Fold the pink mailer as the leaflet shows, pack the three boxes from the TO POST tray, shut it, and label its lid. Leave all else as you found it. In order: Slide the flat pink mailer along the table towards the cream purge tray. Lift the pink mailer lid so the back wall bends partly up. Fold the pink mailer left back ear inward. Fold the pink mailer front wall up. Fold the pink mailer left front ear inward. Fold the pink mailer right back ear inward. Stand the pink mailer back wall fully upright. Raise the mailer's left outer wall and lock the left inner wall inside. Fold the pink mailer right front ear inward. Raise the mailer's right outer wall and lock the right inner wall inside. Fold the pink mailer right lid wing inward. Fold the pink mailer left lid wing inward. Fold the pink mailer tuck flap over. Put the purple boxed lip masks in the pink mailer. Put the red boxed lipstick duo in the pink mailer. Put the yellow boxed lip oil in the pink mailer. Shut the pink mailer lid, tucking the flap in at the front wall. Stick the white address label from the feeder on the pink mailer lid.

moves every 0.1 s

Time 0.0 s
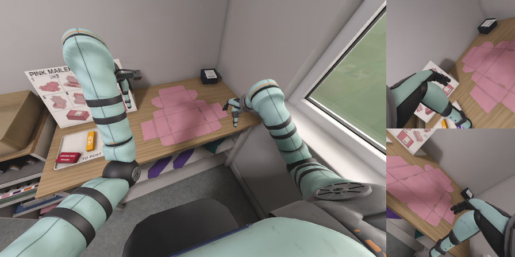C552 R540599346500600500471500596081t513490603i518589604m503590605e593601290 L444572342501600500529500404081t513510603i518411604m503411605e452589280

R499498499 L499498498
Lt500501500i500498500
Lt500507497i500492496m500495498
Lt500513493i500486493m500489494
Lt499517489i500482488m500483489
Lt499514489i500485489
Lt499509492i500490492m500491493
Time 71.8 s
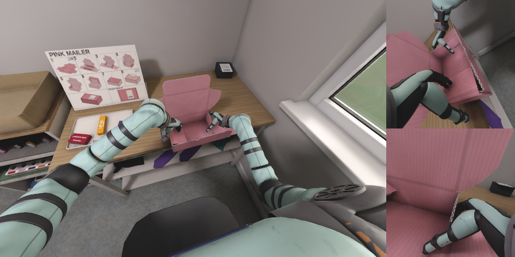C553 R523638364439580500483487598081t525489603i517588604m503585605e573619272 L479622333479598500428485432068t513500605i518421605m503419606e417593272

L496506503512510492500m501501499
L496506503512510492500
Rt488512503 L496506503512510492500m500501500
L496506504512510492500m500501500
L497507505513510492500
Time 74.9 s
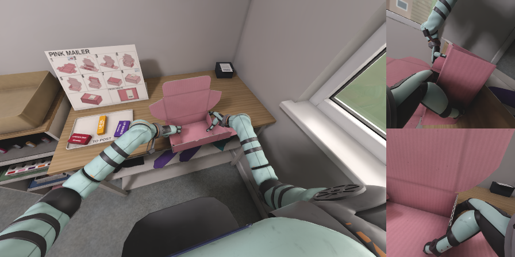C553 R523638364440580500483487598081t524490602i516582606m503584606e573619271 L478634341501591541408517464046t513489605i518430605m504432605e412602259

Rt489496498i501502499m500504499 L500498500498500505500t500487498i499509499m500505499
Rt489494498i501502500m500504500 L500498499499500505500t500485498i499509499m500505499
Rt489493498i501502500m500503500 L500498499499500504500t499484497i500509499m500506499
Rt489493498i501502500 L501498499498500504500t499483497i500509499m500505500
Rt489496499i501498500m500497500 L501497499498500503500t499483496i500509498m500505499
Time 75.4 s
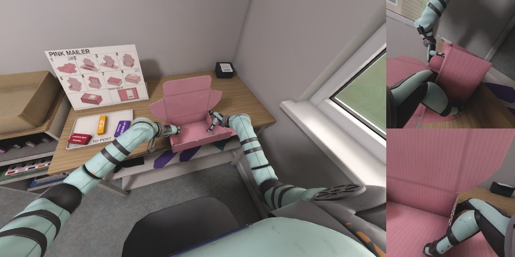C553 R523638364440580500483487598081t524487601i517586605m503590605e573619271 L477634341493592538407508464032t513483604i517438605m504439604e413600261

Ri501498501 L501497500499500502500t500482496i500509498m500505499
Ri501499500 L501497500t500481495i500509498m500506499
L501497499500500501500t501481495i500508499
L501497499t501479494i500508498m500505499
L501497499500500501500t501478493i500510498m500506499
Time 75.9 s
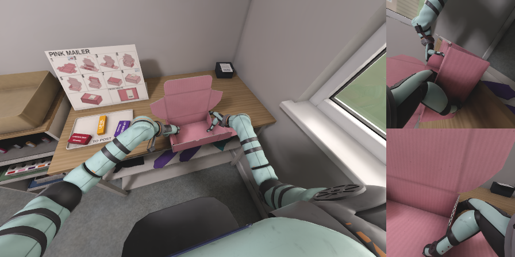C553 R523638364440580500482487598081t524487600i518584605m503586605e573619272 L477634341490593537407505463024t513479604i518443604m504443604e413600262

L500497499t501477492i500512497m500507498
Rt489498500 L500497499499500501500t501476492
Lt501476491i499513496
L499498499500500501500t501475491m500508498
L499497498t501474490i499514495
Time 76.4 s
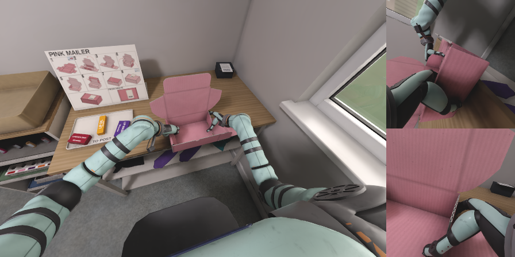C553 R523638364440580500482487598081t524487601i518585605m503586605e573619272 L476634341489593536407503463021t513477604i518443605m504443604e412599263

L499497498500500501500t501476491i500514496
L498498499499500502500m500508497
L498498499
L498498499
L498498499500500501500
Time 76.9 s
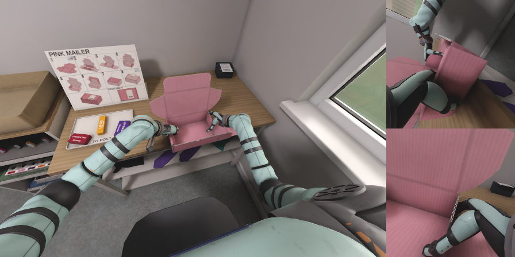C553 R523638364440580500482487598081t524487601i518585605m503586605e573619272 L475633340488593535407501464017t514474604i518445604m503445604e412599263

L498498499499500502500
Lt500481492m500507497
Lt500478490i499514495m500509497
Lt501475488i499516494m501510496
Lt500476489i499515495m501509497
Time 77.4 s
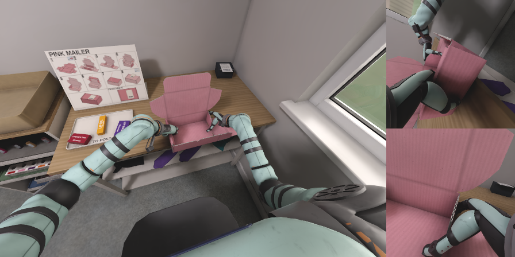C553 R523638364440580500483487598081t524487601i518585605m503586605e573619272 L475633340486593535407500464012t514472603i518447604m503447603e412598263

Lt499482493i499509497m500505498
Lt499482492
Lt500479490i499508497m500504498
Lt501475487i500512495m500506497
L501496500i500512495
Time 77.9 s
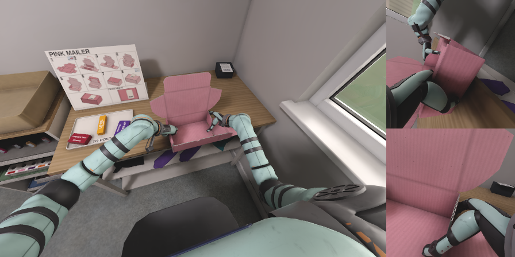C553 R523638364440580500482487598081t524487601i518585605m503586605e573619272 L475634340486593534407499464006t514469602i517451603m504450602e412598263

L502495500t502472486i499515494m500510497
Lt501473486
L502494499i500514494m501510497
L502494499t502472485i501515494m501510496
L502495500
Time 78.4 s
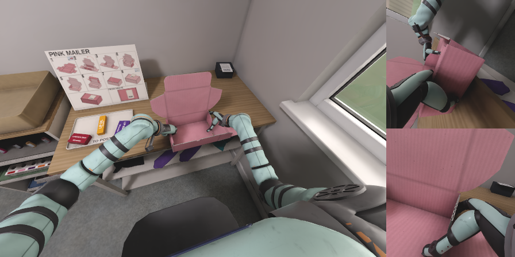C553 R523638364440580500483487598081t524486601i517585605m503586605e573619272 L474633340486593534407499464004t513468603i517453603m504452603e412598263

L502495500
hold
hold
hold
hold
L500499499503500494500t501477489i503510495m501507496
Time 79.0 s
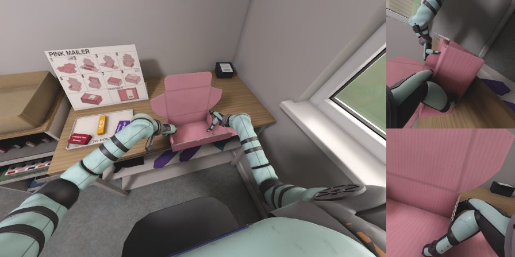C553 R523638364440580500483487598081t525486601i517585605m503586605e573619272 L475633340487593535407501464004t512469603i514453603m503452603e412598263

L499502498505500488500t499483493i503507497m500505497
L498502498506500486500t498486495i502504498m500504498
L497503498506500486500t497493498i501499501m500503499
L497505498505500487500t498494498i501497501m500502499
L498506498504500489500t499492497
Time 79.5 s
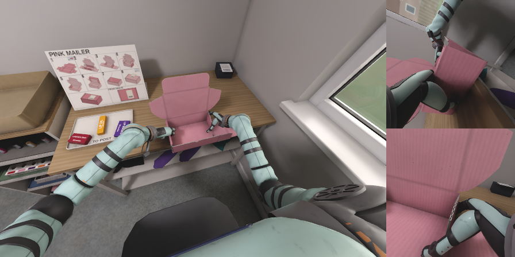C553 R523638364440580500483487598081t524485600i518585605m503586605e573619271 L474635340509590544410527464007t511470603i518451604m503450604e408603255

L500508499502500495500t500490498i500504499m500505499
L501509500500501502500
L502510500498501508500t501491498e507502505
L503510501496501512500t504491497i500502499m500502499
L503510501496500514500
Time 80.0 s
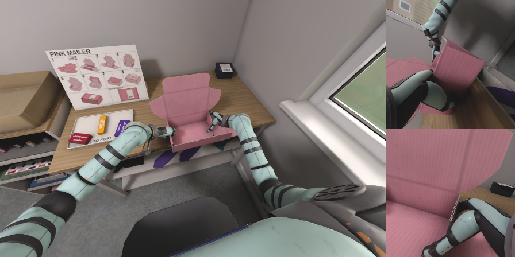C553 R523638364440580500483487598081t523485600i517585605m503586605e573619273 L475635341502592540408517464005t510470604i518453604m503451605e410603257

L503509501496500515500
L502507502497500510500i500501500
L501506501
Lm500501500
Lt503492498
L501504500t502494499
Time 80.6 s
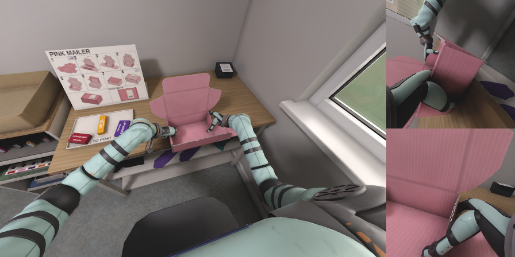C553 R523638364440580500483487598081t524485600i518585605m503586605e573619272 L475636340492593536407506464006t510470604i518453604m503451604e412601261

L499497500500502502500t501498500m500501500
L498491500500503503500t500501500i500499500m500499500
L498491500500502502500i500499500
Lt499502499i500499499m500498499
Rt488504503i500507498m500507499 Lt500503500i500498500m500498500
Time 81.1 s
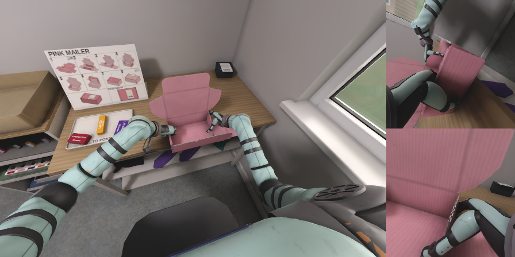C553 R523638363440580500483487598081t524484600i518584605m504586605e573619271 L474634340491593536406503467009t511472604i518450604m503449605e410599261

Rt486504503m500506499 Lt500506500i500494500m500494500
Rt484505502i500506498 Lt501509501i500489501m500491501
Rt482504501 Lt502508501i500491501
Rt481504501
Rt480505500
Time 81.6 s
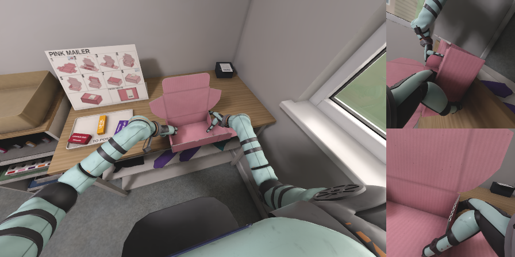C553 R523638364440580500483487598081t523486602i518592603m503592604e573619272 L474634340490593536406503467029t512481605i518440605m503440605e410599262

Lm500499500
Rt479505500
Rt476506499
Rt475507499i500499500
Rt474508498 L501499500
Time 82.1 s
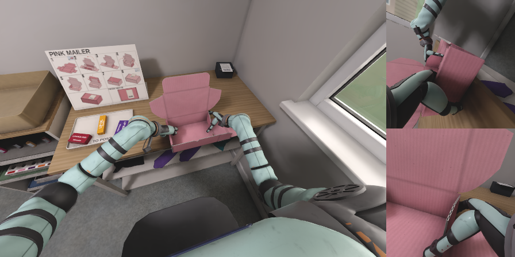C553 R522637364440580500483487598081t521484601i518592603m503592604e573619272 L474634340490593536406503467030t512482605i518439605m503439605e411599262

Rt474509498 L502499501
hold
Rt476509499
Ri500501500
hold
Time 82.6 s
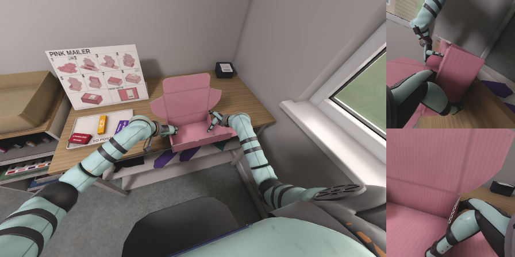C553 R522637364440580500483488598081t518485601i518592603m503592604e573619272 L474634340491593536406504467030t512482605i518439605m503439605e411599262

Rt478509499
Rt479508498i500501499m500502499 L501496500t500503500i500497500m500497500
R502506500t480507498 L501485499t500509500i500491500m500491500
R502505500t482507499 L501475499t500514500i500486500m500486500
Rt483506500 L501471500t500518500i500483500m500483500
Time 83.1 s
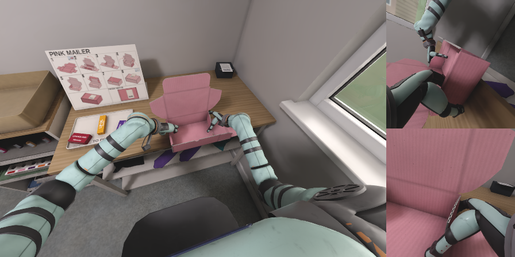C553 R522637364440580500483488598081t519485601i518593602m503594603e573619272 L474628340491593537406504467045t512489605i518431606m503431605e410597264

R502504500t485506499 L501472500t500519500i500482500m500482500
Rt486506499 L502471500t501518497i500483497m500482498
R502504499t487506500 L507474502498500500500t501514496i500487496m501486497
Rt488506500 L525484509495500499500
Rt489505500 L541497515492500498500m500496499
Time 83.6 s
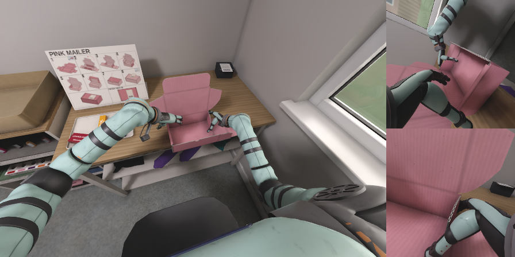C553 R523637364440580500483487598081t520485600i518593602m503594603e573619272 L479615342491594533406503467081t513514602i518408602m504407603e411590271

Rt490505500 L542511515491501498500
Rt491505501 L532524511493501499500
Rt491505501 L517538505
Rt491504501 L504542501
Rt493504501 L499526500
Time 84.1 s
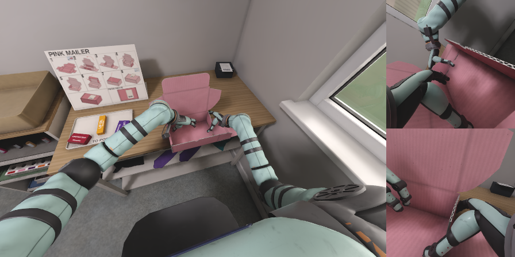C553 R523637363440580500482487598081t522485600i518593602m503594603e573619271 L492630346493597523406501467081t513515601i518406602m503406603e425592275

Rt491504501 L498508499500500500500
Rt489504501 L499502499
L499504500
Rt488504502 L499512500
Rt487504502 L500518499
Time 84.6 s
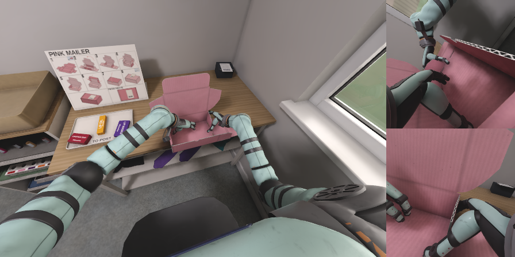C553 R523637363440580500482487597081t522485600i518593602m503594603e573619272 L492635346493597523406501467081t513515601i518406602m503406603e427593274

L500515499
R500502499t486504501 L500509500
R501496500t486504501 L499509500t500499500m501500500
R507491503t486504500
R520491506
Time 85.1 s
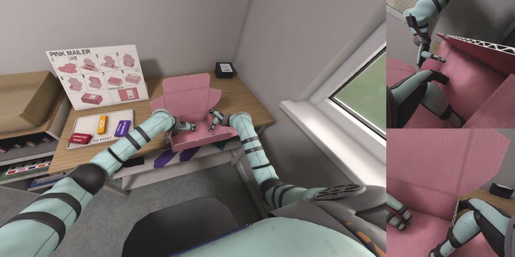C553 R524635364440580501482486597081t509488602i518593602m503594603e574619273 L493638347494597524406502467081t511516600i517406601m502406603e428595274

R530491507t499499500 Lt502498500m502500500
R533490505t505497500 Lt502498501
R529490503t506496500 Lt502497501
R516494502 Lm502500500
hold
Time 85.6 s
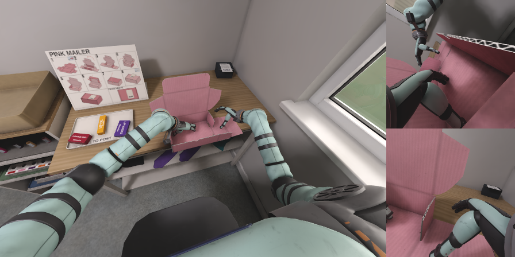C553 R538631366440580501482485597081t512486601i518593602m503594603e583615274 L492638347494597524406502467081t512517600i517406601m503406603e427595274

Li502502501
Lt503496502
R501496497501499499500t500505502i500496502m500496502 Lm502500501
R503488488505494497500t500511503i500491503m500490502 Li502502501
R506481480508489494500t500513503i500489503m500488502e514497489 Lt503495502
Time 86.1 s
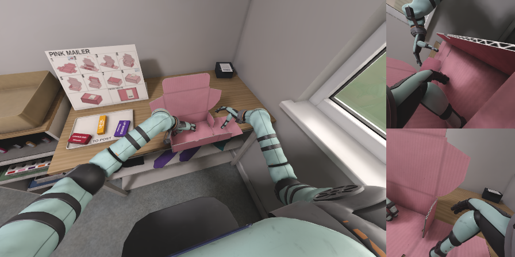C553 R539628363443582502476481595081t512492604i518587604m503588605e586615272 L493638347494597524406503467081t512517600i517406602m504406603e427595274

R507479477509487493500i500491502m500489501 Li502502501
R506479478510487493500t500504500i500492500m500489500 Lt503494502
R505481479510488493500t500501500i500489500m500488500
R505483480511489492500t500502500i500489500m500490500
R506485481511489492500t500507500i500494500m500495500 Lt503493502
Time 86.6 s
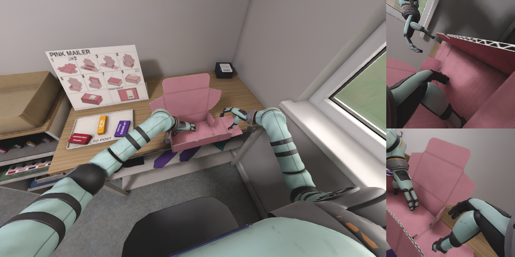C553 R543618351455589509452468581059t513500605i517572605m504571605e595612266 L492638347494597524406503467081t512517600i518406602m504405603e427595274

R506487481511490492500i500499500m500499500 Li502503501
R506489480512490492500t501513500i500492500m500496499e509498484
R507491479512490493500t500501500i500498500m500499500e507499481 Lt503493502
R510496477512489495500t500501500e507499476 Lm501501501
R512500475512489496500t500501500e506499471
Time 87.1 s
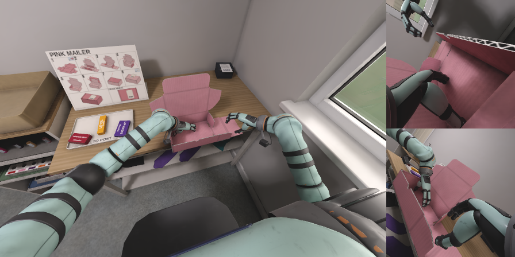C553 R548614339464591522433458561049t513507605i518568605m504569605e600611255 L492638347494597524406502467081t512516600i518405601m504405603e428595274

R513502474512489496500t500502500e504499469 Lt503492503i502504502m501502501
R512506474511489496500e501500469
R510516478510490496500
R508527485508493497500 Li502504502
R504538494504496499500 Lt504491503
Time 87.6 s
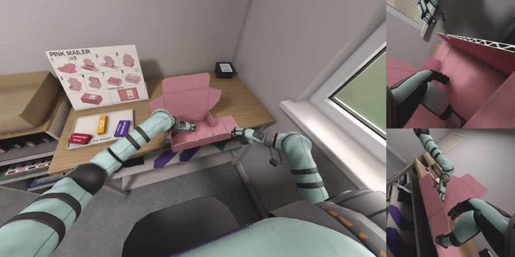C553 R554623328465587534421453540047t513509605i518569605m504569605e599612238 L492638347494597524406503467081t512516600i518406602m504405603e427595274

R500539505 Li502504502
R496523519499496499500e492507521
R492506529498492499500e501502539 Lt504490503i502505501m501502501
R488500532497490500500
R482499529497488500500
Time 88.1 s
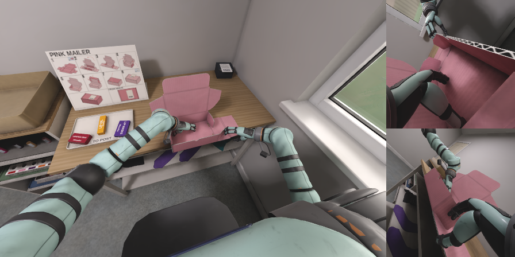C553 R549632340460588526417453530047t513509605i518569605m504569605e595615251 L492638347494597524406502467081t512516600i518406601m504405603e427595274

R475499522497487500500 Lt504490503
R471499515496486499500 Lm501502501
R474499509494486498500
R479499504492486496500 Li503505502
R481499499492486495500
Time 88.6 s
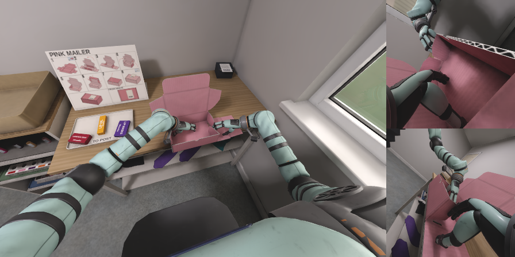C553 R536632345459591505409459511047t513509605i517568605m504569605e594610273 L492638347494597524406502467081t513516600i518406601m504406603e427595274

R481499495492486495500i500502500
R482499490492486495500 Lt504490503m500502501
R485499487493487495500 Li502506503
R490499487495491497500i501502501
R495499490497495498500 Lt504491503
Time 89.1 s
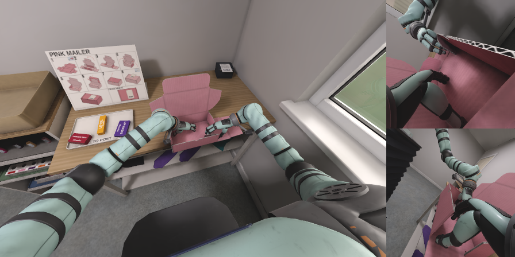C553 R528633338468594486406467495048t513509605i518570606m504569605e594605283 L493638347494597524406502467081t513516600i518406602m504405603e428595274

R498499495498498499500
R500499501500501500500
R505499509503505502500e496505496
R509499515505508504500i500499499
R512499514506511504500
